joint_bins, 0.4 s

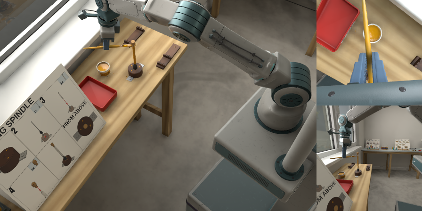R joints -33 55 -35 67 38 62 126, 706 194 174, 10 11 -99, 76 -65 0, 9. Torso joints 516. Base. Camera -137 807 1276, 38 -41 -83, -74 -68 -1

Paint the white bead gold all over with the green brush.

127 128 128 131 128 126 128 0 128 128 128 128
